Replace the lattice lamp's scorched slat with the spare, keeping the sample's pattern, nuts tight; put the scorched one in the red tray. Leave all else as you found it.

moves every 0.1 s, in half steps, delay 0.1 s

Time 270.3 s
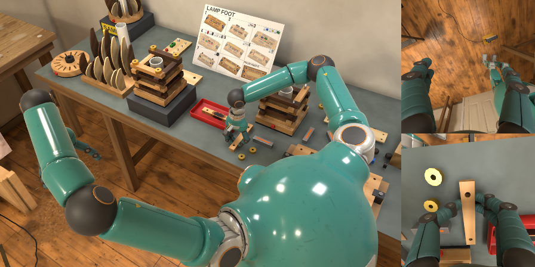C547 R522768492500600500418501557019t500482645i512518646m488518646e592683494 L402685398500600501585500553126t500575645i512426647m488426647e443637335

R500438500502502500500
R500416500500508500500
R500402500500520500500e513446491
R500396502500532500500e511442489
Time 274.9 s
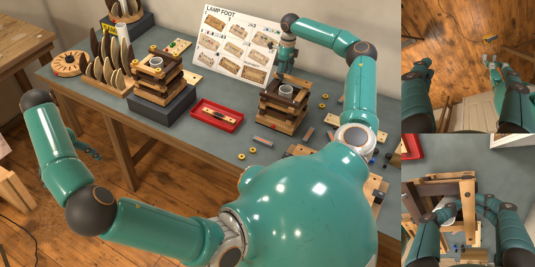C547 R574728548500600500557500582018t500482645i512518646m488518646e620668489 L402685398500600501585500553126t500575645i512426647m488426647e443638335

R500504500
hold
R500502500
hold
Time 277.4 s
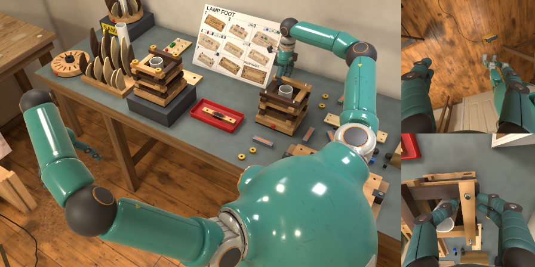C547 R574732547500600500557500582036t500473645i512526646m488526646e620669489 L402685398500600501585500553126t500575645i512426647m488426647e443638335

R500498500i500498500
hold
hold
R500494500
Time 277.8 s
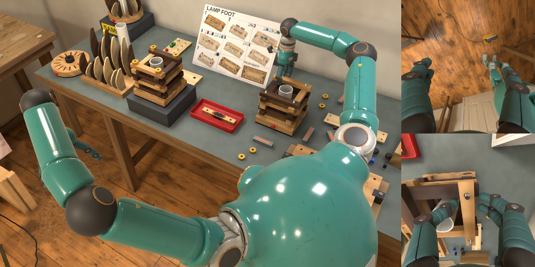C547 R574732548500600500557500582036t500473645i512527647m488526646e620669489 L402685398500600501585500553126t500575645i512426647m488426647e443638335

R500474500
R500452500
R500442500
R508442503
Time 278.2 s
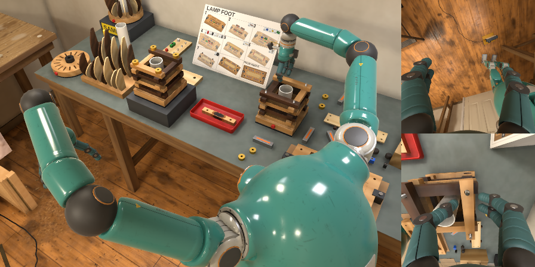C547 R574727548500600500557500582036t500473645i512527646m488526646e620667488 L402685398500600501585500553126t500575645i512426647m488426647e443638335

R533456508
R565472514
R591488517
R602496520
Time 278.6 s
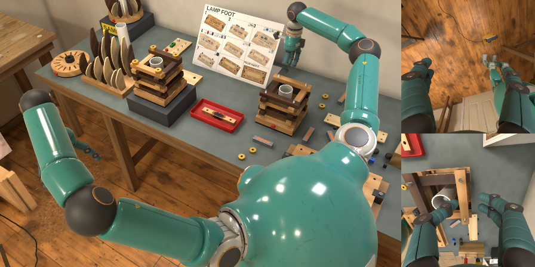C547 R581717549500600500557500582036t500473645i512527646m488526646e622664487 L402685398500600501585500553126t500575645i512426647m488426647e443638335

R608500523e534502484
R608500523e528502485
R608502523e521508490
R606510521e512512497
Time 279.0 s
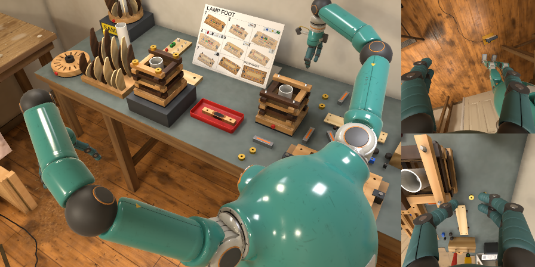C547 R604716554499600500557500582036t500473645i512527646m488526646e629665484 L402685398500600501585500553126t500575645i512426647m488426647e443638335

R592530519
R577556515
R549584510
R524600505
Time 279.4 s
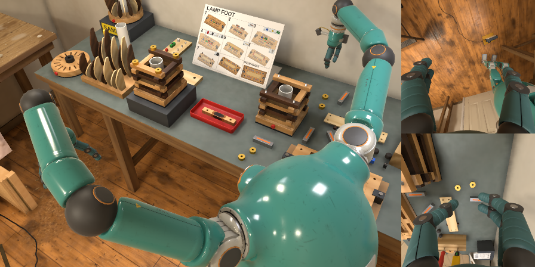C547 R625723558500600499557501582036t500473645i512527646m488526646e632670484 L402685398500600501585500553126t500575645i512426647m488426647e443637335

R508610501
R502608500
R498600500
R498586500e495530507
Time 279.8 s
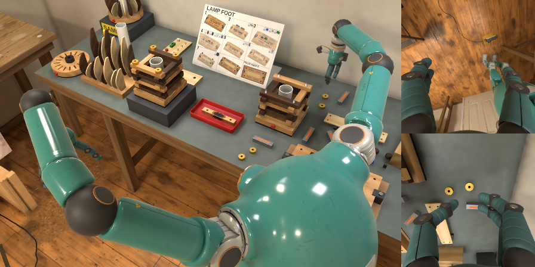C547 R628746559500600500557500582036t500473645i512527646m488526646e634679485 L402685398500600501585500553126t500575645i512426647m488426647e443638335

R500562500e493520505
R500540500
R500518500
hold
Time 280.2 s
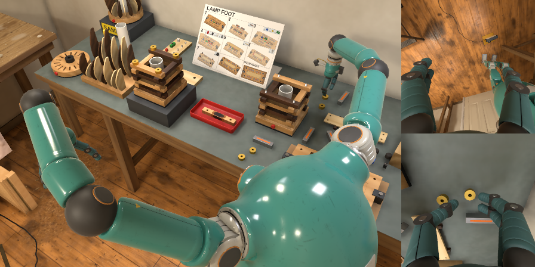C547 R628760559500600500557500582036t500473645i512527646m488526646e633684486 L402685398500600501585500553126t500575645i512426647m488426647e443638335

R500500500500498500500
hold
R500500500500500500500
hold
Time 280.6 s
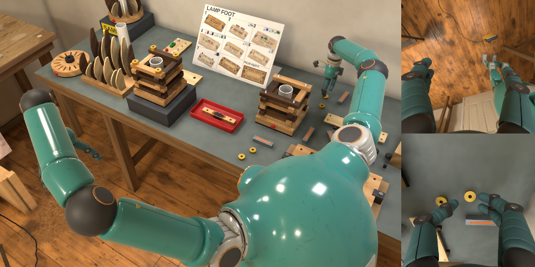C547 R628761559500600500556500583036t500473645i512527646m488526646e633685487 L402685398500600501585500553126t500575645i512426647m488426647e443638335

hold
R502514502
R502528502
R500532502
R500526502
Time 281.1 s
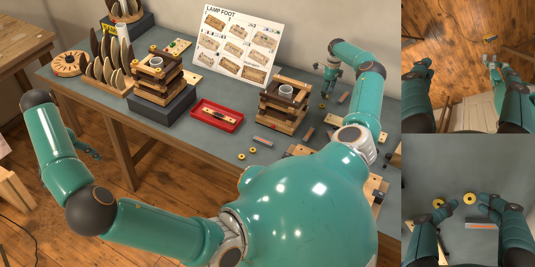C547 R628765559500600500556500583036t500473645i512527646m488526646e632686487 L402685398500600501585500553126t500575645i512426647m488426647e443638335

R500520502
R498514500
R500508500
hold
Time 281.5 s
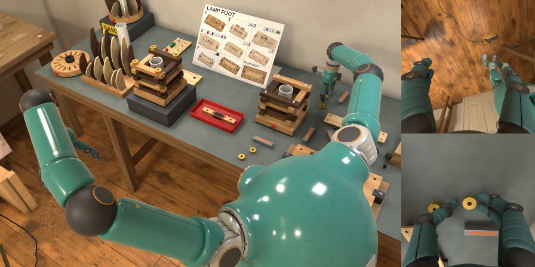C547 R628769559500600500556500583036t500473645i512527646m488526646e631689488 L402685398500600501585500553126t500575645i512426647m488426647e443638335

R500500500
Rt500504500i500496500m500496500
R500500500t500511500i500488500m500488500
Rt500511500i500488500
Rt500511500i500488500m500489500
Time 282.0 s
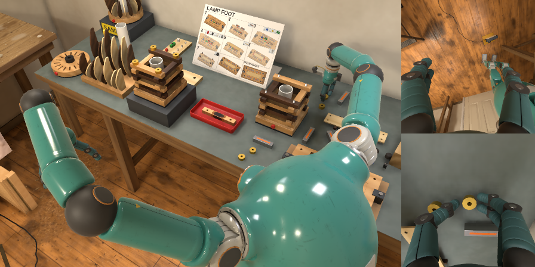C547 R628769559500600500556500583028t500477645i512522647m488522647e631689488 L402685398500600501585500553126t500575645i512426647m488426647e443638335

Rt500504499i500498499m500497499
Rt500509496i500495497m500493497
Rt500515492i500490495m500489495
Rm500488495
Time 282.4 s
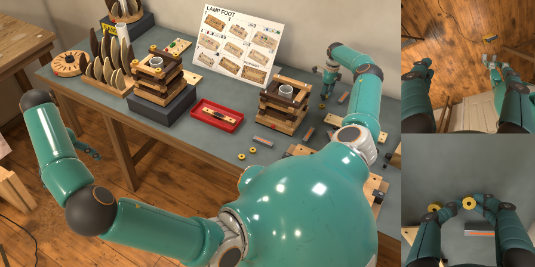C547 R628769559500600500556500583018t500483646i512517647m488517647e631689488 L402685398500600501585500553126t500575645i512426647m488426647e443638335

Rt500516493i500487496m500486495
hold
hold
Ri500487495
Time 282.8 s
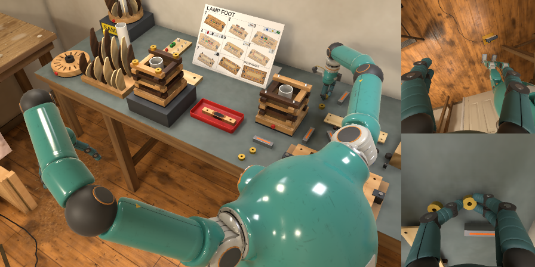C547 R628769559500600500556500583016t500484644i512516646m488517647e631689488 L402685398500600501585500553126t500575645i512426647m488426647e443638335

hold
hold
R500484500
R500464500
R500442500500494500500
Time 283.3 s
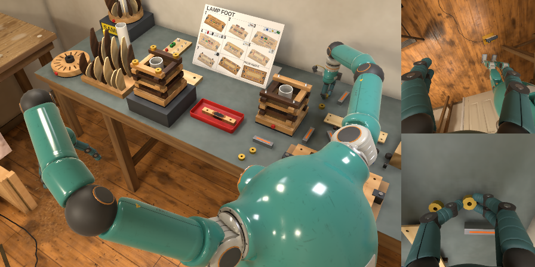C547 R628766559500600500556500583016t500484645i512516646m488517647e631689488 L402685398500600501585500553126t500575645i512426647m488426647e443638335

R500430500500486500500
R500422500500464500500t500517493m500485494
R500422500500440500500t500518493i500486495m500484494
R500420500498416500500e498468496
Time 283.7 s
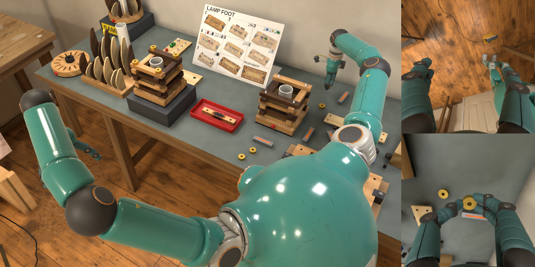C547 R628751559500600500539500592015t500484645i512516646m488517646e634682486 L402685398500600501585500553126t500575645i512426647m488426647e443638335

R500422500498400500500e494468497
R498420502500390500500e497472496
R496422500500390500500e494474499
R486424498498390500500e486474500
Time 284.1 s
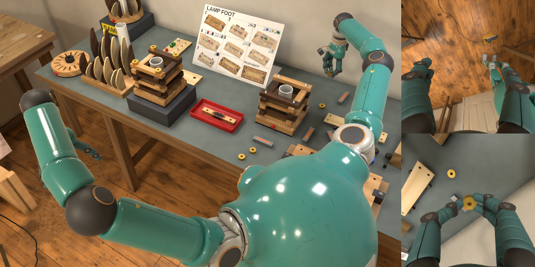C547 R628734559500600501466499594015t500484645i512516646m488517646e634675485 L402685398500600501585500553126t500575645i512426647m488426647e443638335

R474430495498390500500
R455446493498388500500
R439462491500390500500
R427478487500390500500
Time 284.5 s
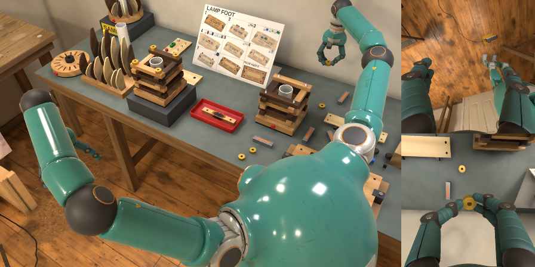C547 R621720558500600500408500539015t500484645i512516646m488517646e632670484 L402685398500600501585500553126t500575645i512426647m488426647e443637335

R423490487498390500500e488490503
R421498487498390500500e483492506
R421500487498390502500e481496508
R423500487498390502500e479498508
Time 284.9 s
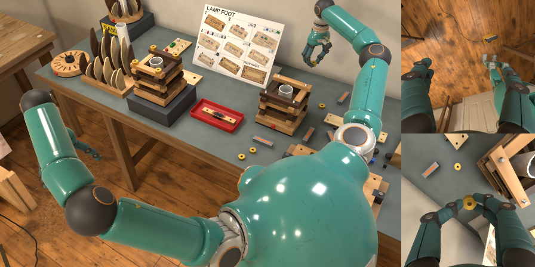C547 R604718555501600500409501458015t500484645i512516646m488517646e629668485 L402685398500600501585500553126t500575645i512426647m488426647e442638336

R423502487500390502500
R423500487500390502500
R423500487500390500500
R423502487500392500500
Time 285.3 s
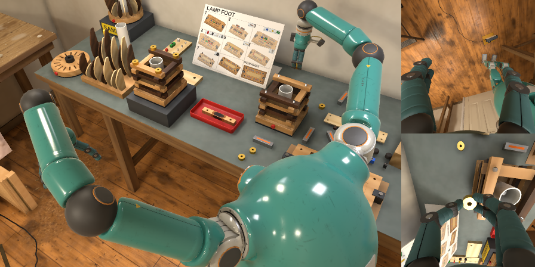C547 R587718552500600500469500405015t500484645i512516646m488517646e624669487 L402685398500600501585500553126t500575645i512426647m488426647e443638335

R423502487498398502500e460498511
R425504487498416500500
R431506488500436500500
R455514491500464500500
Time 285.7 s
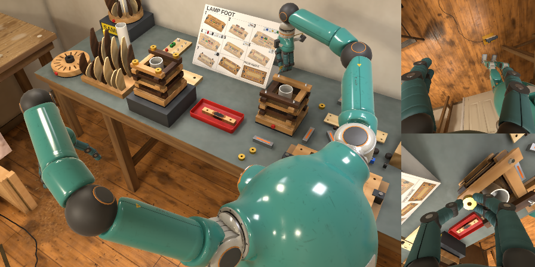C547 R571719549500600500537500407015t500484645i512516646m488517646e616669490 L402685398500600501585500553126t500575645i512426647m488426647e443637335

R478516495500486502500
R494512499500496502500
hold
hold
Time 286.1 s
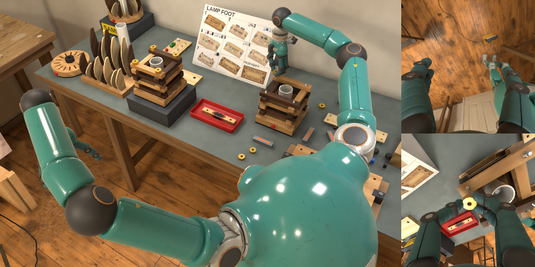C547 R566722548500600500547500412015t500484645i512516646m488517646e613670491 L402685398500600501585500553126t500575645i512426647m488426647e443638335

hold
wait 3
R513504508
R524510515
R522514515
